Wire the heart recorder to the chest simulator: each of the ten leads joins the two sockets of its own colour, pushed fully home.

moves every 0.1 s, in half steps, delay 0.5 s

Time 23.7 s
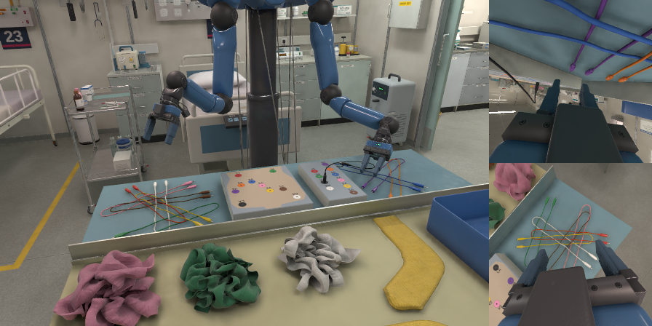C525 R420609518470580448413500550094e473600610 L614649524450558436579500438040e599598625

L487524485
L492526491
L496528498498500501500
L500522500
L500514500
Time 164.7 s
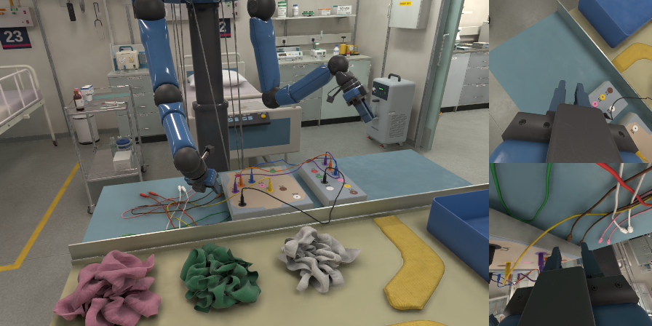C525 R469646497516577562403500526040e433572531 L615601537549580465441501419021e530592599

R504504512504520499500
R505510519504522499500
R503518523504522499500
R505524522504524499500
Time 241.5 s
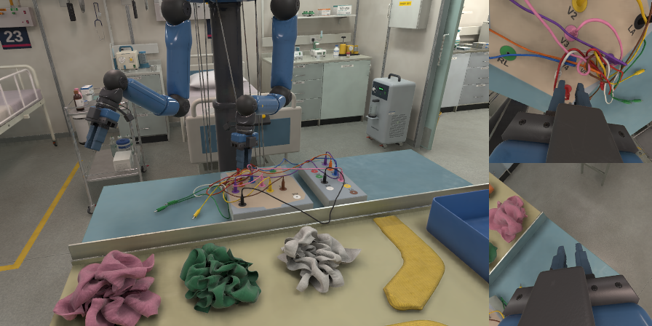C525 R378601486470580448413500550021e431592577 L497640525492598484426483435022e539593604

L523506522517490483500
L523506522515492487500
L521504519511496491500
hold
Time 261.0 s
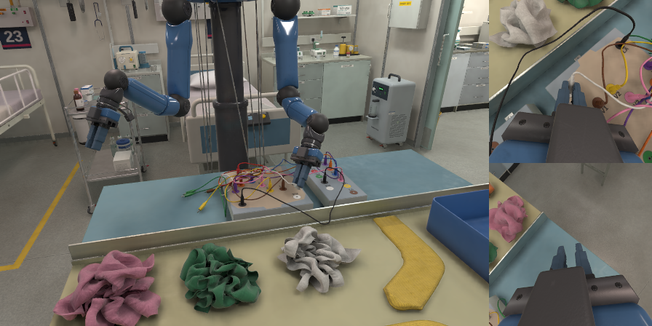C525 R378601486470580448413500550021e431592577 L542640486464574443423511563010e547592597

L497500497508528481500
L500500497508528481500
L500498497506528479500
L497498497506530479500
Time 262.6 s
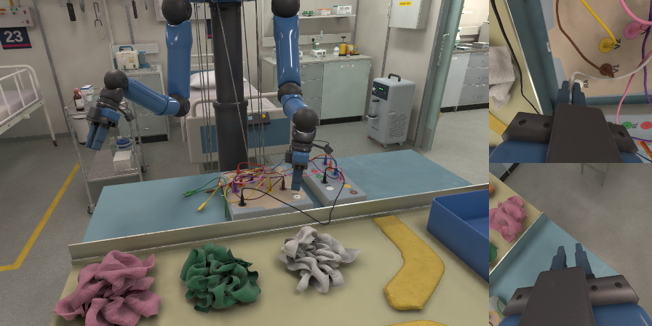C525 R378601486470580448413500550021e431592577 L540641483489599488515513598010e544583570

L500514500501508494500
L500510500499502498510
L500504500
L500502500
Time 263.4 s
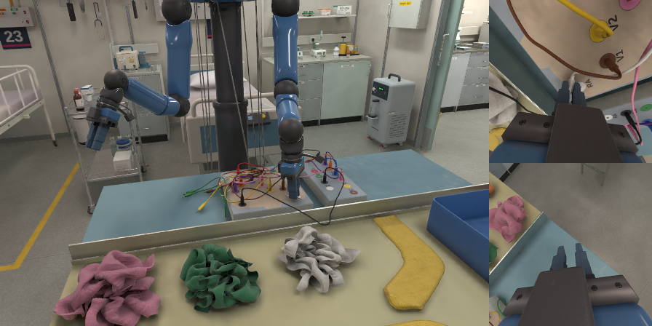C525 R378601486470580448413500550021e431592577 L540648483507600496545500590010e540579564

L500492500
L500484500499500498520
L501480502496500493500
L498478501492500484500
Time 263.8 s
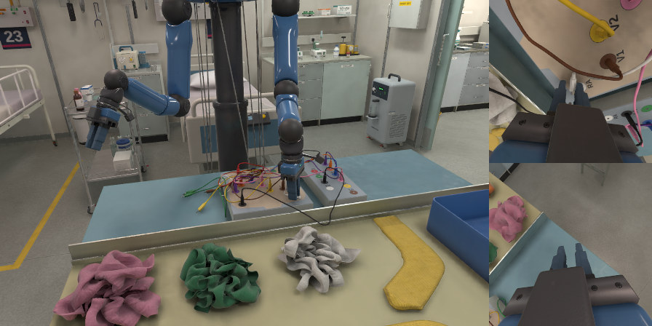C525 R378601486470580448413500550021e431592577 L540648483507600496545500590020e540579564

L497478503488500476500
L497478503487500472500
L497478503487498472500
L494478502487498472500
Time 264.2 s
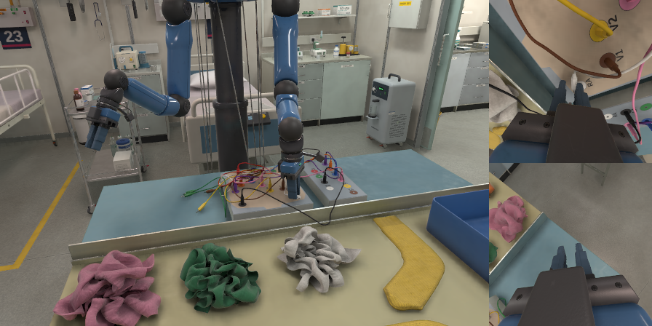C525 R378601486470580448413500550021e431592577 L540647482508600495544501590020e540579564

L493480504486500473500
L493480504484500471500
L493480504486500470500
L491480505487500472500
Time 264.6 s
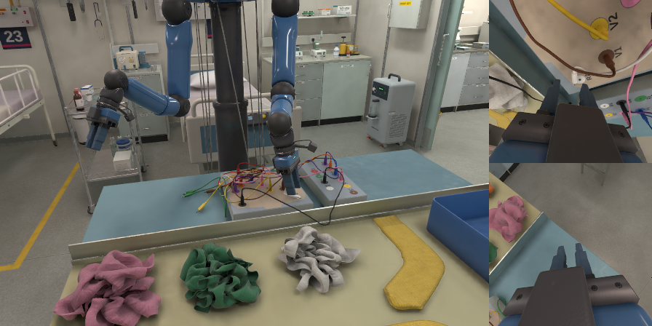C525 R378601486470580448413500550021e431592577 L539642483524596488545500589040e537582569

L489482506487500472500
L489484506487500475500
L493490504492500484500
hold
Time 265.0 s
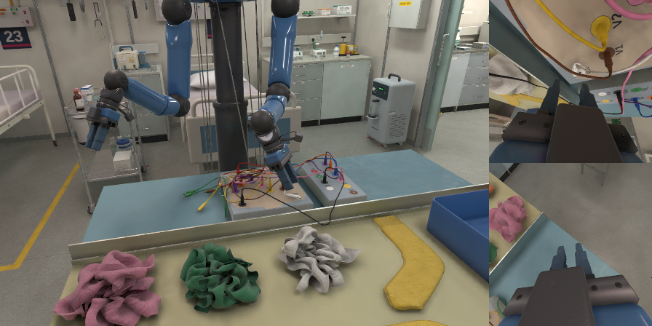C525 R378601486470580448413500550021e431592577 L538637483544587478544501590040e533584574

hold
hold
hold
L497500503495500491500
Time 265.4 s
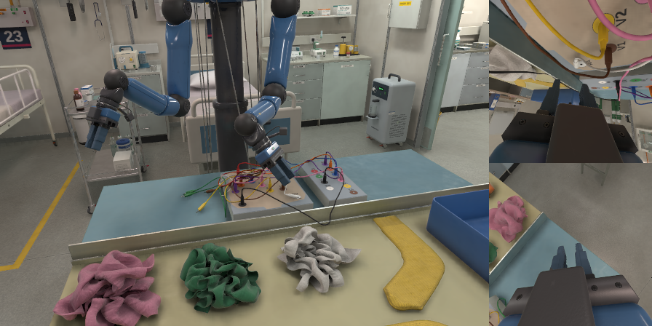C525 R378601486470580448413500550021e431592577 L535633485561573470544501590040e529584576

L493502504492500484500
L493502504494500487500
hold
hold
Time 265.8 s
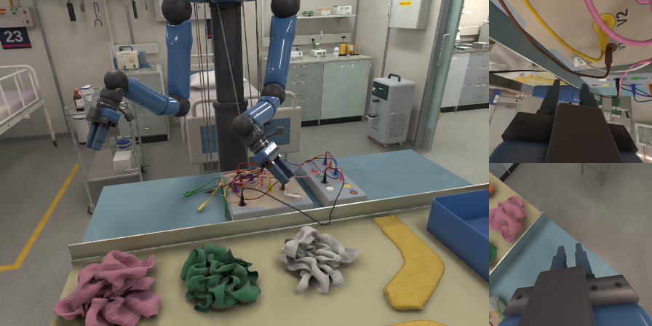C525 R378601486470580448413500550021e431592577 L535633485563571469544500590040e529584577

hold
hold
hold
L504504502502494506481
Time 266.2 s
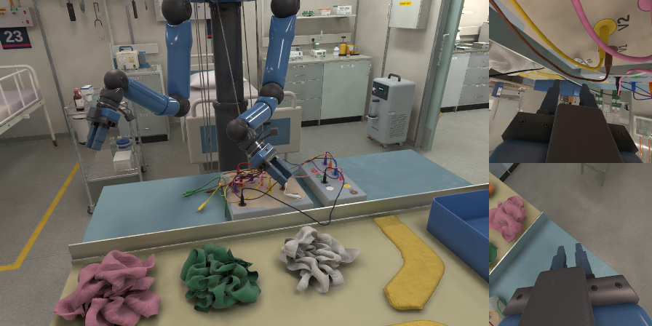C525 R378601486470580448413500550021e431592577 L534633485569564466544500590040e527584577

L511510501504486512500
L517516499505484516500
L520524496505484516500
L520534496504484515500
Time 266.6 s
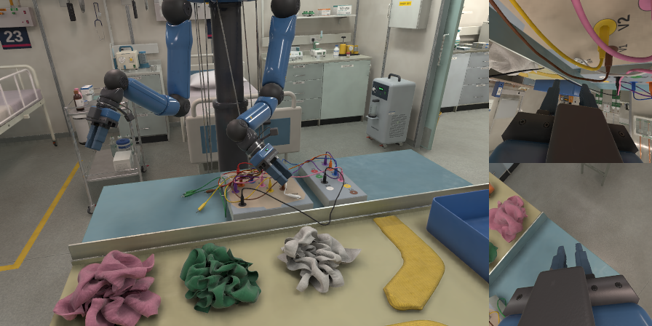C525 R378601486470580448413500550021e431592577 L534633485569564466544500590040e527584577

L514542499506486513500
L508538501504488512500
L504532502503490510500
L498524501
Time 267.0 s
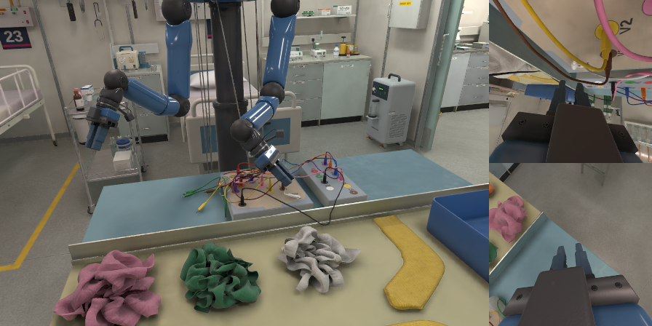C525 R378601486470580448413500550021e431592577 L537636485565571475535501594021e528583574

L498516501
hold
hold
L500498500501500502479
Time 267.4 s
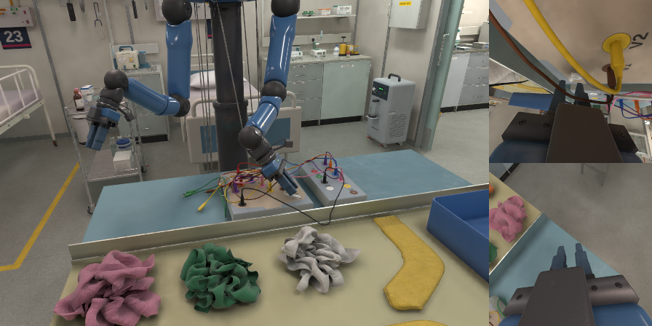C525 R378601486470580448413500550021e431592577 L540645485560578484525500597021e529580568

L500500500
hold
hold
hold
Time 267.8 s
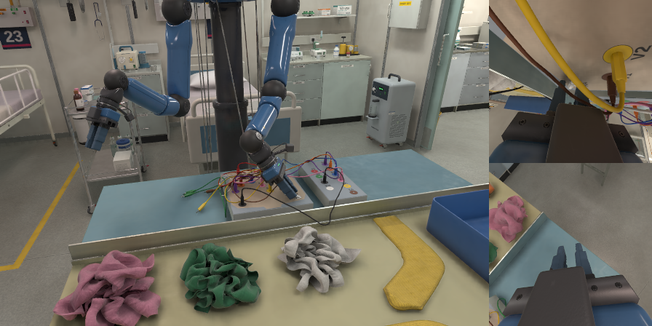C525 R378601486470580448413500550021e431592577 L540648485560579485524500597021e528579567

hold
hold
hold
L501488502499498508500
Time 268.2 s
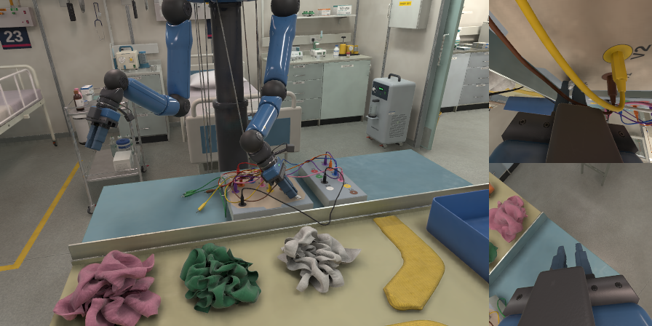C525 R378601486470580448413500550021e431592577 L540648485559579486524500597011e529579566

L501476502500496516500
L504472502502496524500
L504474502502494532500
L505474503503492536500
L505476503503492536500
L504478502502492534500
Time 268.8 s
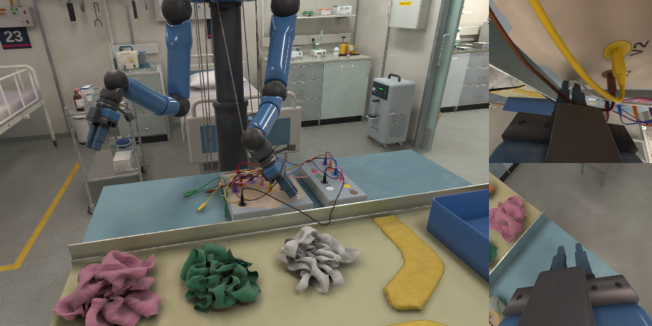C525 R378601486470580448413500550021e431592577 L540647485557581486523501597010e529580567

L504482502502492534500
L504490502503494536500
L504498502503494536500
L504500502503492536500
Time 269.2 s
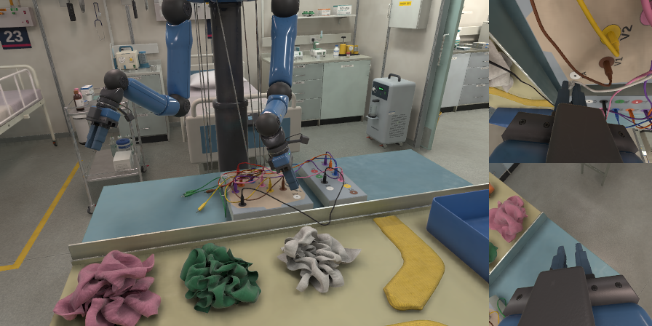C525 R378601486470580448413500550021e431592577 L541640485535593490517504598010e534582570

L504500502503492536500
L504500502502492534500
L503500503501492536500
L503500503502492537500
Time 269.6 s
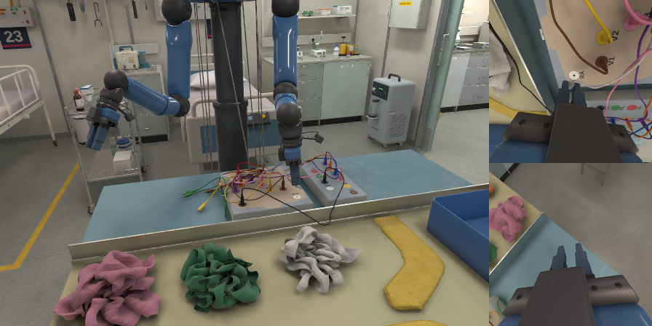C525 R378601486470580448413500550021e431592577 L541637486512599493511506599010e540582570

L504502505503494536500
L504504502502494534500
L504508502502492534500
L503510503503492536500
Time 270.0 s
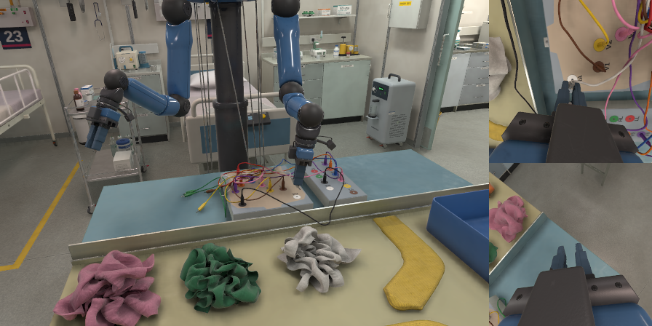C525 R378601486470580448413500550021e431592577 L542637486485599495504506600010e546582569

L503510503502492534500
L503508500500494526500
L501508502500496516500
L501504502501498507500
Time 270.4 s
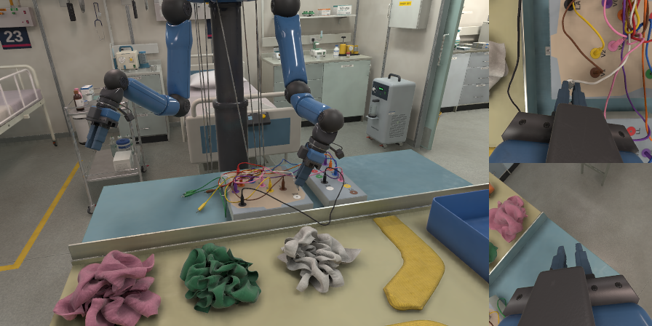C525 R378601486470580448413500550021e431592577 L543638487456590495496504600010e552581568

hold
hold
hold
L498508501
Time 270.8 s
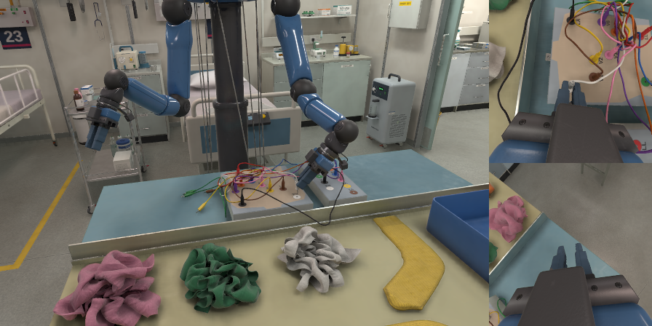C525 R378601486470580448413500550021e431592577 L543640487438578494491501600010e557579566

L497518500502502499500
L497518500
L500514500
L501514502
L501514502
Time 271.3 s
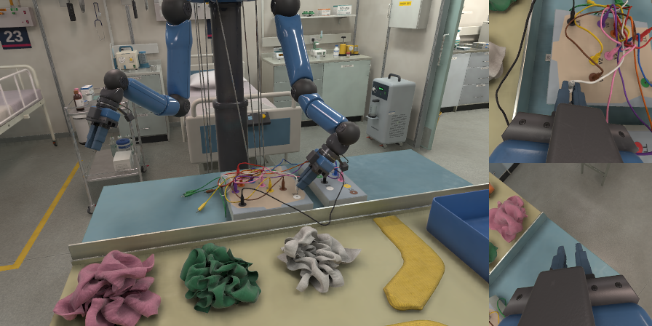C525 R378601486470580448413500550021e431592577 L544641487436576493490500599010e558579566

hold
hold
hold
L500512503
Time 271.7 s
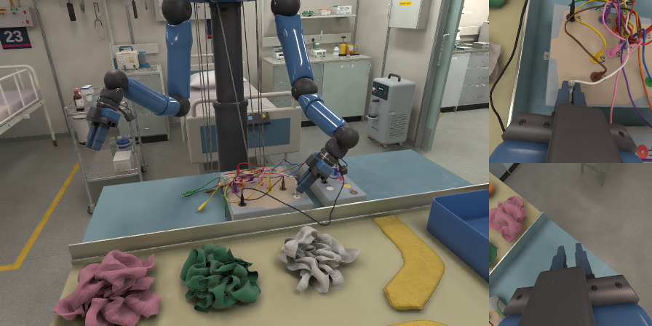C525 R378601486470580448413500550021e431592577 L543644487436577494491500600010e558578564

L500520503502500499500
L500520503503500497500
L498524504503500495500
L499526506
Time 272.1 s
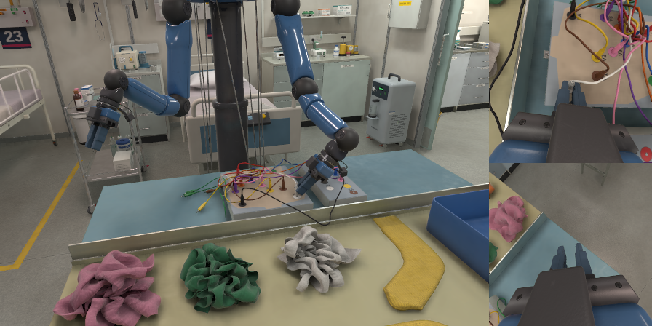C525 R378601486470580448413500550021e431592577 L543646487436576494491500600010e558577563

L499528506
L498524504503500495500
hold
hold
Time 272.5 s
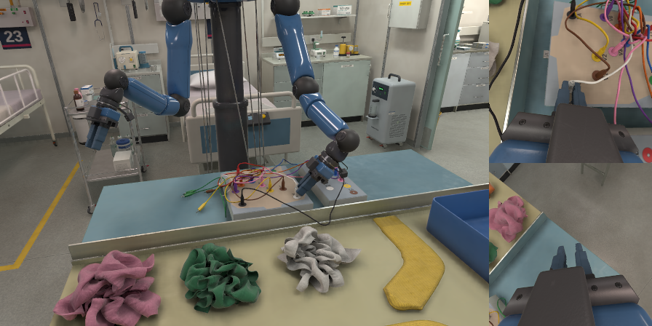C525 R378601486470580448413500550021e431592578 L543646487435576494491500600010e559576562

L497522505503500495500
L497526505
hold
hold
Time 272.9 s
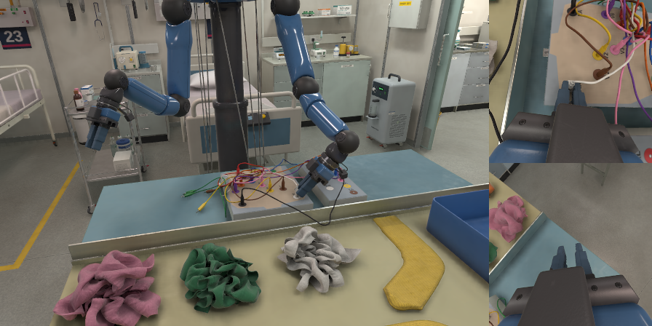C525 R378601486470580448413500550021e431592578 L544648487436576494491500600010e559576562

hold
L497518505
L498508504502500496500
L497502503502500499500
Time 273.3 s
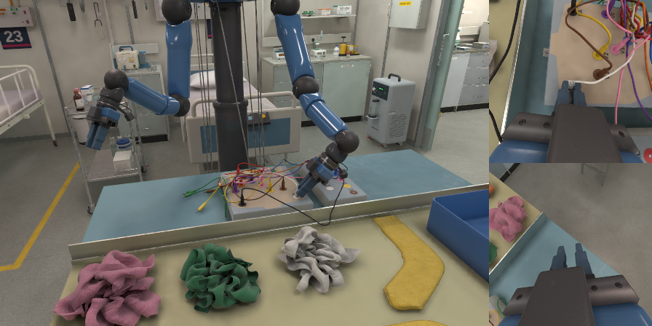C525 R378601487470580448413500550021e431592578 L544648487436576494491500600010e559576562

L497498503500500500500
L497496503
hold
hold
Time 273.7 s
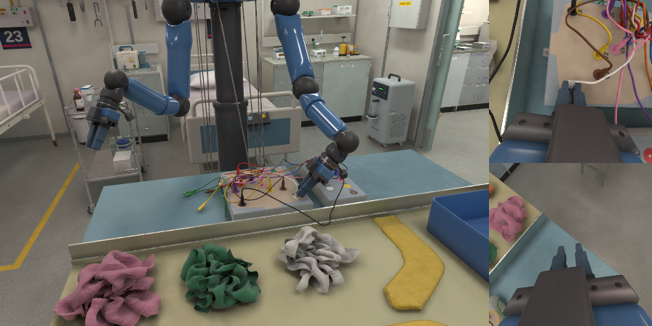C525 R378601486470580448413500550021e431592578 L544648487436577494490500600010e559576562

hold
L498498501501502502511
L498500501
hold
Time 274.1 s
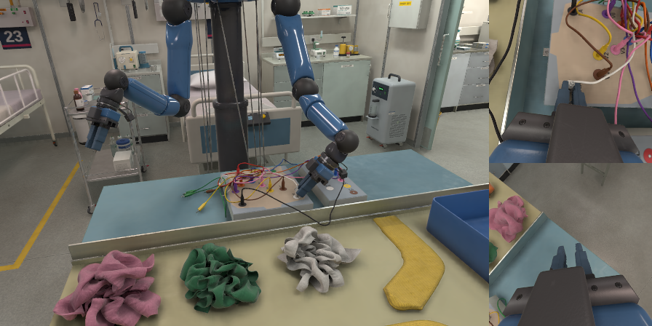C525 R378601486470580448413500550021e431592577 L544648487436577494490500600010e558577563

hold
L510498502
L523492502
L527484501502496499500
L523476502504492499500
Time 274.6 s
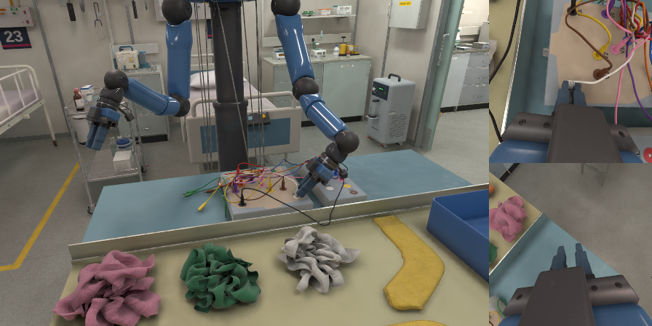C525 R378601486470580448413500550021e431592577 L544648487436577495491499600010e559577562

L518474503508486501500
L514472504513480500519
L513470503517476499500
L511470504520472499500
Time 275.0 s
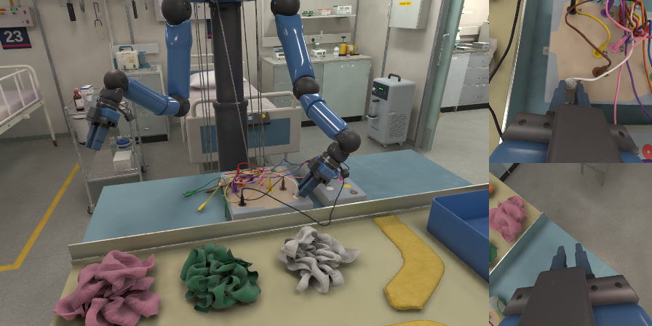C525 R378601486470580448413500550021e431592577 L546647487436577495491499600021e560576562

L508470504522468498500
L505468503522468498500
L501468504520470499500
L499470506520470499500
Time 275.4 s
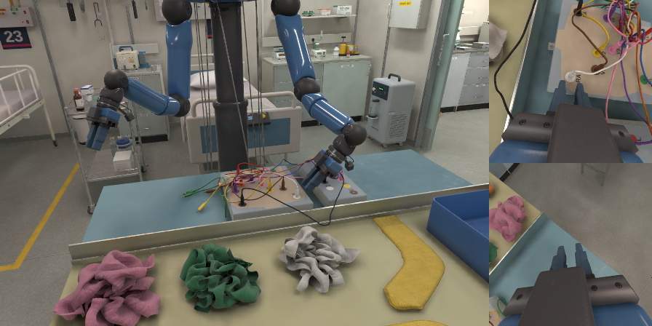C525 R378601486470580448413500550021e431592577 L550641488437577493480493598021e560578565

L497470505519468498500
L494470505519468498500
L489470506519468498500
L487472506519468498500
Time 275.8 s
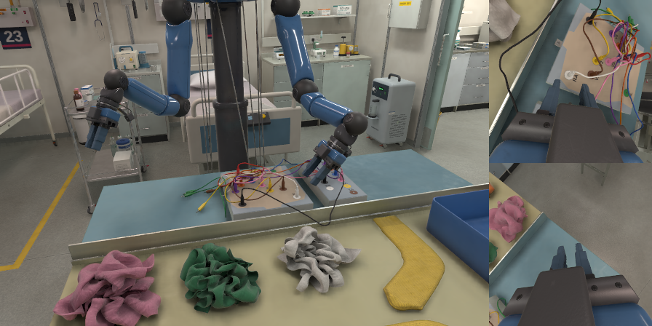C525 R378601486470580448413500550021e431592577 L552634489440579491458479588040e560580569

L485474507519468498500
L485474507519468498500
L482476507517466496500
L479478506516466497500
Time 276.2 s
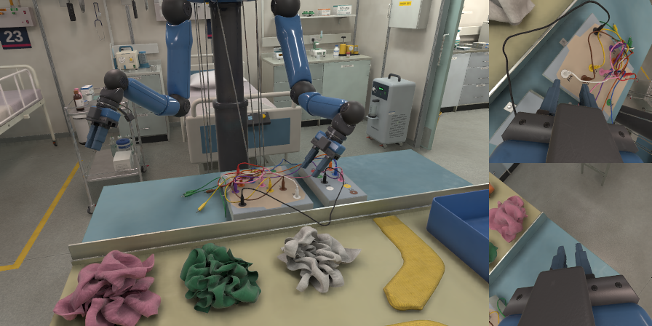C525 R378601486470580448413500550021e431592577 L551628490444582488438468571040e558582572

L478480508516466497500
L478480508516468497500
L478482508516468497500
L478484508516466497500
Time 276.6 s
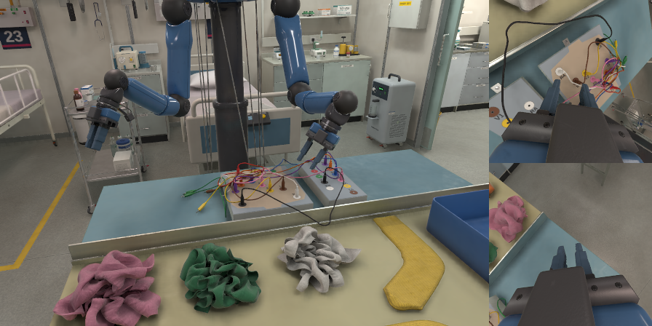C525 R378601486470580448413500550021e431592577 L549622491448584487424461552040e555584574

L475484507516466497500
L474486509515466496500
L474488509515466496500
L474490509513466497500
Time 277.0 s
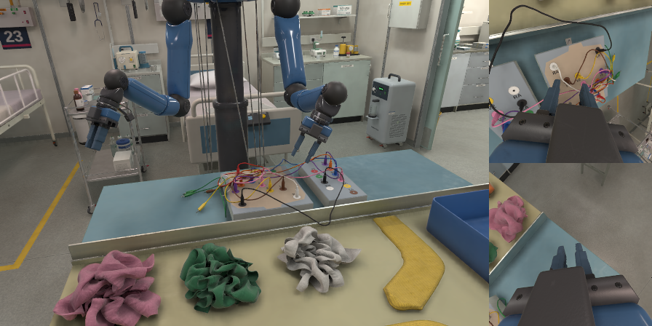C525 R378601486470580448413500550021e431592577 L544617493455588485412458521040e552585577

L472490507513466497500
L471492508513466497500
L471492508513464497500
L472494507513464497500
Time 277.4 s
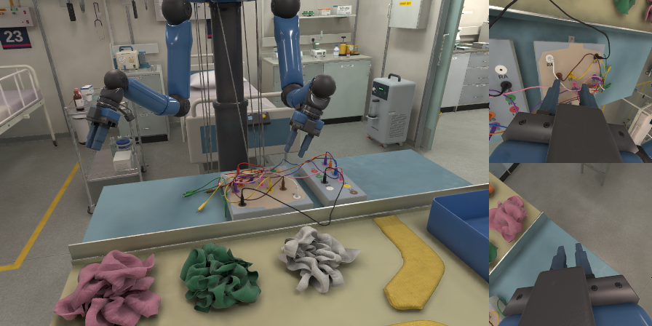C525 R378601486470580448413500550021e431592577 L538614494462591484409460493040e549586578

L471496508513466497500
L471496508512466498500
L471498508510464497500
L472500510510464497500
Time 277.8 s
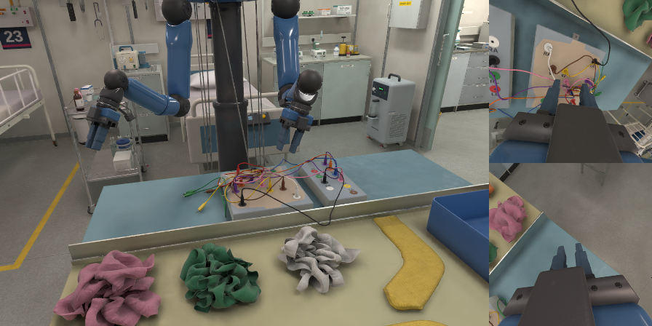C525 R378601486470580448413500550021e431592577 L532611496468594484413465465040e546587579

L469500510510464497500
L471500508509464498500
L471502508507464499500
L471504508507464499500
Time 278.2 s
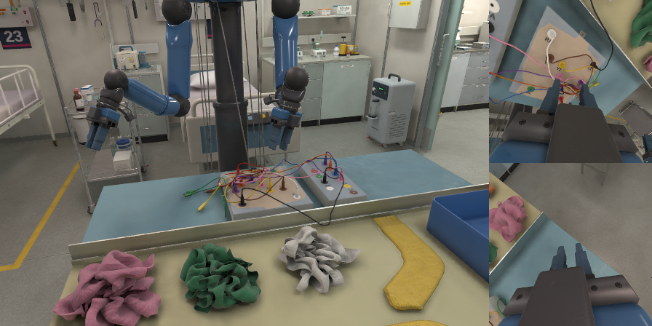C525 R378601486470580448413500550021e431592577 L526611498474595486424470442040e542587579

L471506508507464499500
L471506508508464501500
L471508508510464500500
L472508507509468498500
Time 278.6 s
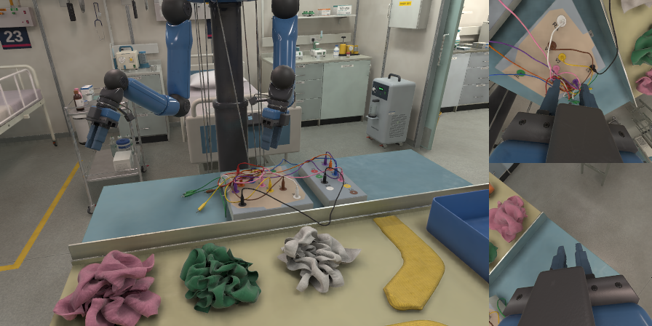C525 R378601486470580448413500550021e431592577 L519611500481597487446478419040e539587580

L483504504504480499500
hold
L501500502
hold
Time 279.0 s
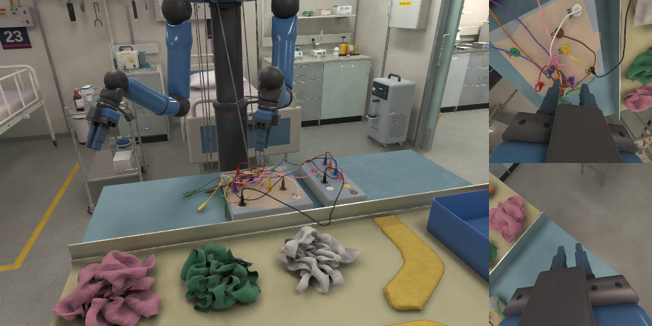C525 R378601486470580448413500550021e431592577 L512612502485598488470483406040e536587580

hold
hold
L487506503504484499500
L475512507509468498500
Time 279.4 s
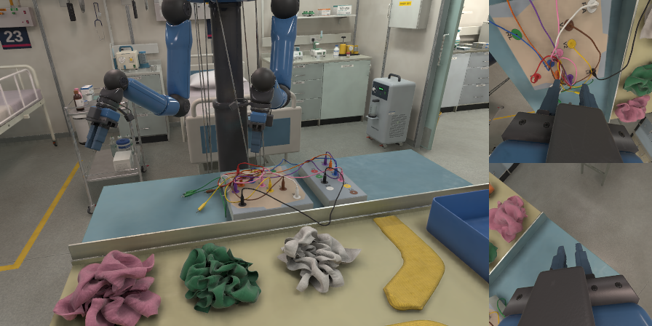C525 R378601486470580448413500550021e431592577 L508613503487599489486488402040e535587580

L472514510510464500500
L474516509510464500500
L478520508509464498500
L479522506509464498500
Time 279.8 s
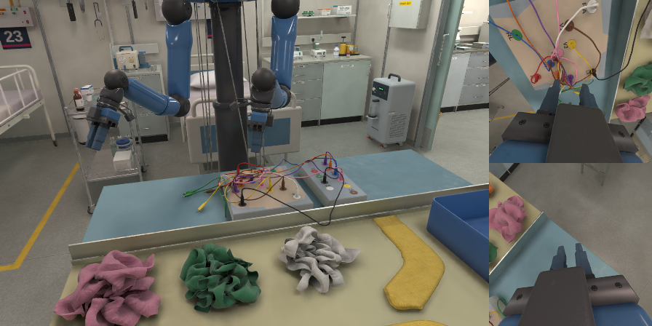C525 R378601486470580448413500550021e431592577 L509613503487599489485488402040e535587580

L484526505507468499500
L490526503506476501500
L495516504503488500500
L498504501
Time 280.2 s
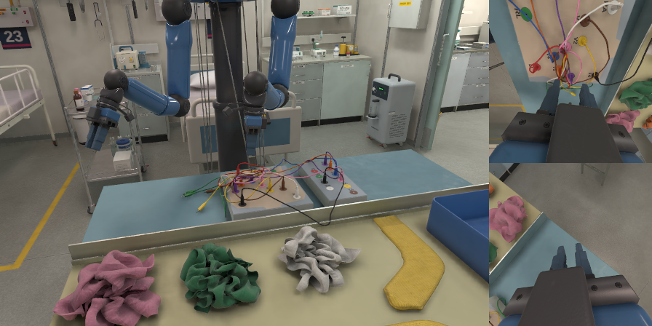C525 R378601486470580448413500550021e431592577 L503616505490599494511495401040e532586579

hold
L500500500498500501500
hold
hold
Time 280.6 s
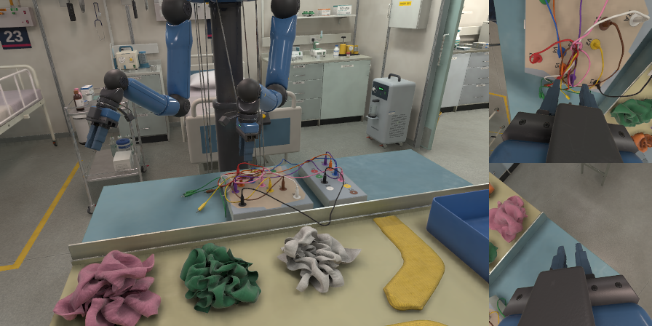C525 R378601486470580448413500550021e431592577 L499622506492600497535500406040e531586579

L495502517
L488504533
L486506540
L485506538500498500500
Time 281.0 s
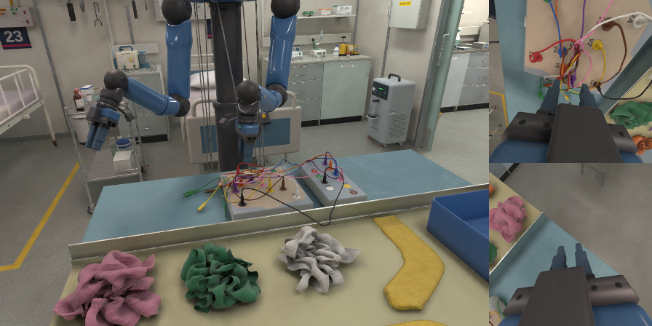C525 R378601486470580448413500550021e431592577 L499623506492600497536500407040e531586579

L485506538
L487506534
L492504522
hold
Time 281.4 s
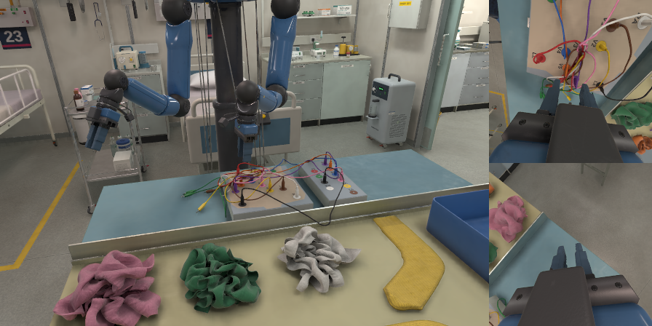C525 R378601486470580448413500550021e431592577 L498623509492600497536500407040e531587582

hold
hold
hold
L496478485497494505500
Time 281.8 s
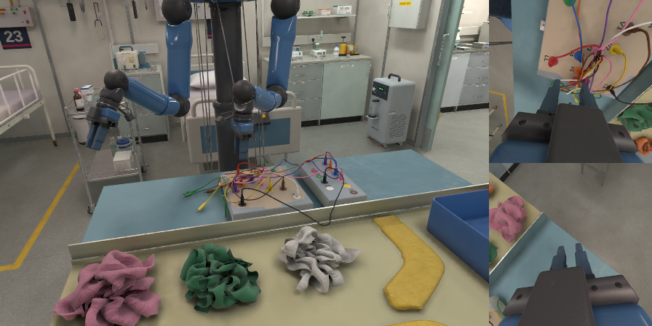C525 R378601486470580448413500550021e431592577 L495625517492600497537500407040e532589589

L492460468492486512500
L487466443487482516500
L482486424485478520500
L480514421485478523500
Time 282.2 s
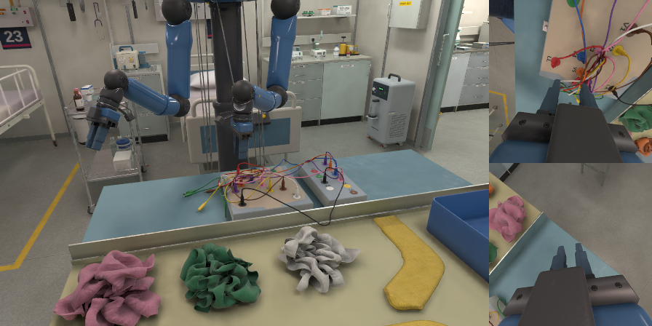C525 R378601486470580448413500550021e431592577 L494625518492600497537500407040e532589589

L479542427484478521500
L479562440484476521500
L479570452484476521500
L479572465484476521500
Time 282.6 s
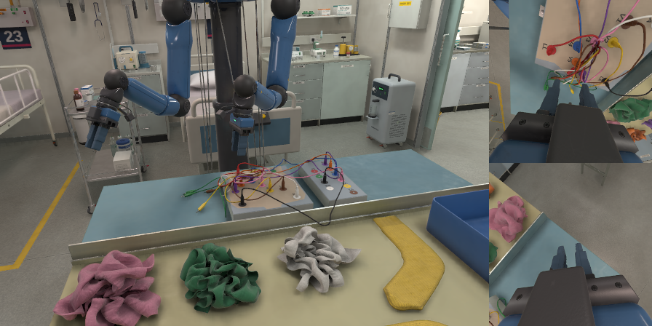C525 R378601486470580448413500550021e431592577 L493620513486599492543498410040e532588586

L476570473484476521500
L475558485485480520500
L479542494487484516500
L489522499492490509500
